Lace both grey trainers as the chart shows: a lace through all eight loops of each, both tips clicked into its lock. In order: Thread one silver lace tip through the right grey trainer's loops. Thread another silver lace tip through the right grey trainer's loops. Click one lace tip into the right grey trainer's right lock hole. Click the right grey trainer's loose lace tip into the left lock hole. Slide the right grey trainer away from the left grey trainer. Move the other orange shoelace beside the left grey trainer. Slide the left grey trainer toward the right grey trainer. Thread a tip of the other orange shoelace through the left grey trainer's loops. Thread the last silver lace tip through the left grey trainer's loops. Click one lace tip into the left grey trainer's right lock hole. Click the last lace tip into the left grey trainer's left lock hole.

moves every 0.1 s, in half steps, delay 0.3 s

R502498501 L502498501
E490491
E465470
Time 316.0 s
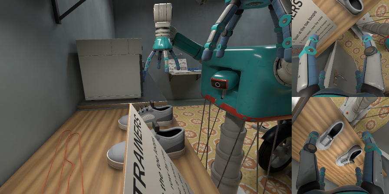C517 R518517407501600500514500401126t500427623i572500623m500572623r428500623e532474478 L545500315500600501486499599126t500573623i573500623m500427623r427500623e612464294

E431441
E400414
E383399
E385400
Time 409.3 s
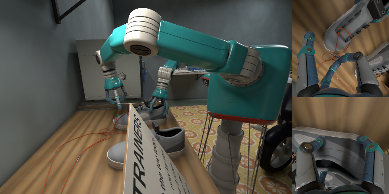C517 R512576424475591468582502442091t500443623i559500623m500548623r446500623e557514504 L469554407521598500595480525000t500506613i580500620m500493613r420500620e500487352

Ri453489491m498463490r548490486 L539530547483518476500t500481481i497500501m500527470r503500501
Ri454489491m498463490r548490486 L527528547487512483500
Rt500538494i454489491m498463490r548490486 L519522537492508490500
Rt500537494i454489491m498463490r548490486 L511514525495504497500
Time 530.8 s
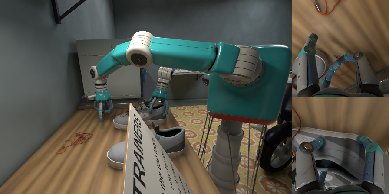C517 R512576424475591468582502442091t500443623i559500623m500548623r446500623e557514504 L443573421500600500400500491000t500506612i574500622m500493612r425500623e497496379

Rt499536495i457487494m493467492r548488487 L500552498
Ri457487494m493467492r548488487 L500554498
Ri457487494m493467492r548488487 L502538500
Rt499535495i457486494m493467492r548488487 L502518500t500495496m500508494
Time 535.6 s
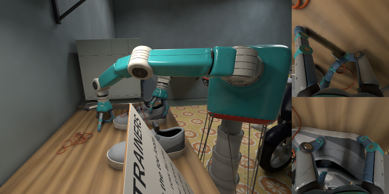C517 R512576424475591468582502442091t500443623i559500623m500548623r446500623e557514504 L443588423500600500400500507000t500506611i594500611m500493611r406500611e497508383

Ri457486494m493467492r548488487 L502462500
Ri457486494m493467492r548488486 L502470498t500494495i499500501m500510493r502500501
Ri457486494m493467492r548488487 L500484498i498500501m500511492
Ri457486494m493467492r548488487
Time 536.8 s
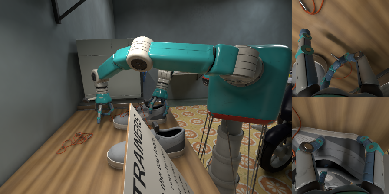C517 R512576424475591468582502442091t500443623i559500623m500548623r446500623e557514504 L443577423500600500400500505000t500506611i588500615m500493611r415500617e497500381

Ri457486494m493467492r548488486 L547432510505482487500e512450484
Rt500536495i457486494m493467492r548488487 L566454514509482479500t500488489i496500502m500519483r502500501
Rt499535495i457486494m493467492r548488487 L584476518510484473500
Ri457486494m493467492r548488487 L592488520513484470500t500487488i498500501m500520481r502500502
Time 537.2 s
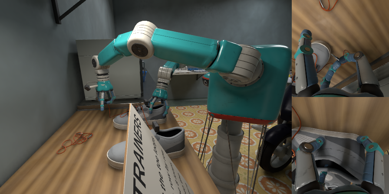C517 R512576424475591468582502442091t500443623i559500623m500548623r446500623e557514504 L448560425503600501400503494000t500506611i585500617m500493611r416500617e499489379

Ri457486494m493467492r548488486 L590500509517482469500
Ri457486494m493467492r548488487 L583510493522480474500t500486487i498500501m500521480r503500501
Rt499536495i457486494m493467492r548488487 L572520481525482479500m500522479r501500500
Rt499535495i457486494m493467492r548488486 L559526472524484485500t500485486i497500501m500523478r501500500
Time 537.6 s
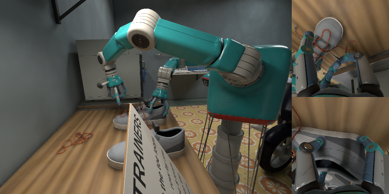C517 R512576424475591468582502442091t500443623i559500623m500548623r446500623e557514504 L466555429522597511404523483000t500506611i582500619m500493611r418500619e500482373

Ri457486494m493467492r548488486 L548528469521486490500i498500501m500523477r502500501
Ri457486494m493467492r548488487 L537522471516490493500t500484485i498500501m500524476
Ri457486494m493467492r548488487 L525516477509494496500
Ri457486494m493467492r548488487 L516510485504496499500t500483483i498500501m500525474r502500501
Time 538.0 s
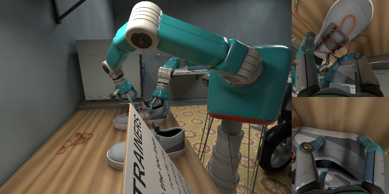C517 R512576424475591468582502442091t500443623i559500623m500548623r446500623e557514504 L481560425532590530411540476000t500506611i579500620m500493611r420500619e501482357

Ri457486494m493467492r548488486 L508504491
Ri457486494m493467492r548488487 Li498500501r502500501
Ri457486494m493467492r548488487
Ri457486494m493467492r548488487
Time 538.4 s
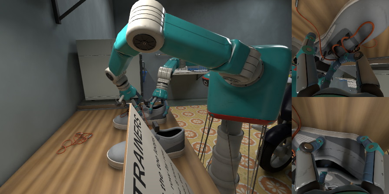C517 R512576424475591468582502442091t500443623i559500623m500548623r446500623e557514504 L485564421532587537413543474000t500506611i577500621m500493611r422500621e502484347

Ri457486494m493467492r548488487
Ri457486494m493467492r548488487 L502498498
Ri457486494m493467492r548488487 L503500497
Ri457486494m493467492r548488487 L506502493
Ri457486494m493467492r548488487 L507504487498502500500
Ri457486494m493467492r548488487 L509504486
Ri457486494m493467492r548488486 L509504488
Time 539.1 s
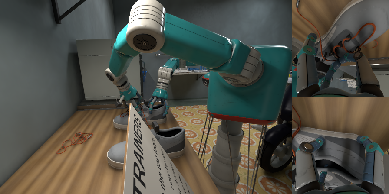C517 R512576424475591468582502442091t500443623i559500623m500548623r446500623e557514504 L485564420533587537413543474000t500506611i576500621m500493611r424500621e502484346

Ri457486494m493467492r548488486 L506502489498502502500
Ri457486494m493467492r548488486 L504498491
Ri457486494m493467492r548488486 L501494494492506498500e499490516
R502498500t500536494i457486494m493467492r548488486 L501494496485512495500
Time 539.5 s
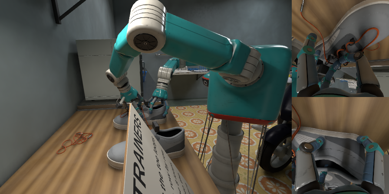C517 R512577424475592468582503442091t500443623i559500623m500548623r446500623e557514504 L487565418533587536413543475000t500506611i576500621m500493611r424500621e502484345

Ri457486494m493467492r548488487 L503498497478516495500
Ri457486494m492467492r548488487 L505500497478516495500
Ri457486494m492467492r548488486 L505500497482512496500
Ri457486494m492467492r548488486
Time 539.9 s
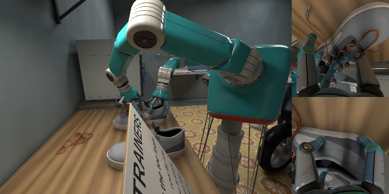C517 R512576424475591468582503443091t500443623i559500623m500548623r446500623e557514504 L487565417537589526413543477000t500506611i576500621m500493611r424500621e501482350

Ri457486494m492467492r548488486
Ri457486494m492467492r548488486
Ri457486494m492467492r548488486 L502498498
Ri457486494m492467492r548488486
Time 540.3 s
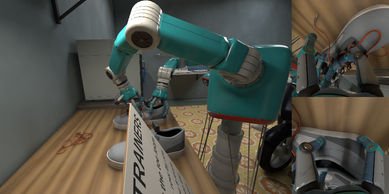C517 R512576424475591468582502443091t500443623i559500623m500548623r446500623e557514504 L487565416540590515412542479000t500506611i576500621m500493611r424500621e501482355

Ri457486494m492467492r548488486
Ri457486494m492467492r548488486 L502498500498500500500t500485485i501500500m500523476r499500500
Ri457486494m492467492r548488486 L502498502496502499500t500493492i509500495m500513488r491500495
Ri458486494m492467492r548488486 Lt500503498i514500492m500500497r488500493
Ri458486494m492467492r548488486 Lt500507500i516500489m500494500r489500493
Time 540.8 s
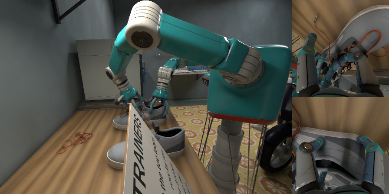C517 R512576424475591468582502443091t500443623i559500623m500548623r446500623e557514504 L488566416540590514412542478000t500506611i576500621m500493611r423500621e501482355

Ri458486494m492467492r548488486 L499498504t500507501i513500491m500493501r489500492
Ri458486494m492467492r548488486 L498500508r491500493
Ri458486494m492467492r548488486 L499500512
Ri458486494m492467492r548488486 L499500512t500499500i501500499m500499500r496500497
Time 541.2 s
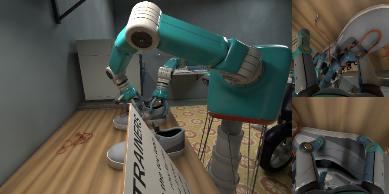C517 R512576424475591468582502443091t500443623i559500623m500548623r446500623e557514505 L487566416540591513412542479009t500512611i592500612m500489611r411500614e500482356

Ri458486494m492467492r548488486 L500500510t500499500
Ri458486494m492467492r548488486
Ri458486494m492467492r548488486
Ri458486494m492467492r548488486 Li502500498
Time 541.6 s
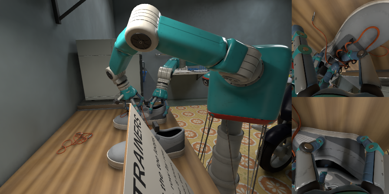C517 R512576424475591468582502443091t500443623i559500623m500548623r446500623e557514505 L487566419541591513412542479013t500513611i596500609m500487611r404500609e500483358

Ri458486494m492467492r548488486
Ri458486494m492467492r548488486
Ri458486494m492467492r548488486
Ri458486494m492467492r548488486 Lt500495500m500505500
Ri458486494m492467492r548488486
Ri458486494m492467492r548488486 Lt500495500m500505500
Ri458486494m492467492r548488486 Lt500495500m500505500
Ri458486494m492467492r548488486 Lt500495500m500505500
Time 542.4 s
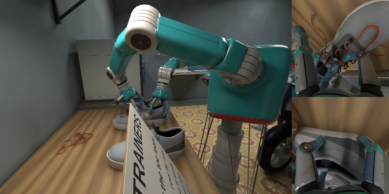C517 R512576424475591468582502443091t500443623i559500623m500548623r446500623e557514505 L487566419540591513412542479008t500510611i595500610m500489611r404500608e500483359

Ri458486494m492467492r548488486 Lt500494500m500506500
Ri458486494m492467492r548488486 Lt500494499i501500499m500507501
Ri458486494m492467492r548488486 Lt500497498m500504498
Ri458486494m492467492r548488486 Lt500489491i500500499m500515488r502500501
